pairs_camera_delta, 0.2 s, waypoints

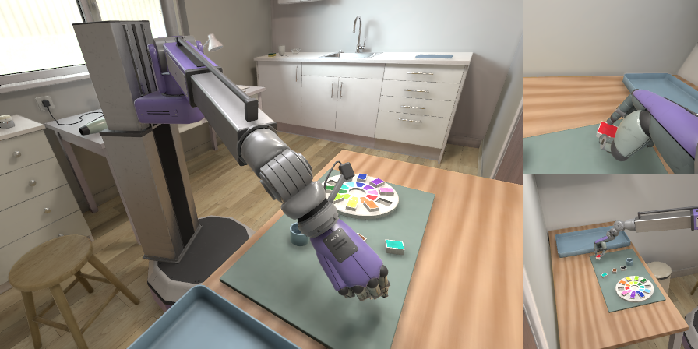R 186 178 441, 49 67 55, 33 44 -83, 3, tips 15 29 122, 16 63 122, 7 32 72, -8 29 66, -16 30 57. Base. Camera 1245, -6 -87 -48

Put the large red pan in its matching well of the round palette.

position x=+8 y=-11 z=+14 rotation rx=+0.3 ry=+3.9 rz=+2.2 grip=-3 thumb thumb_x=+1 thumb_y=+11 thumb_z=-3 index index_x=+2 index_y=-10 index_z=-2 middle middle_x=+0 middle_y=+0 middle_z=-1 ring ring_x=+0 ring_y=+0 ring_z=-1 little little_x=+0 little_y=+1 little_z=+0 | base forward=+0 left=+0 turn_left=+0.0
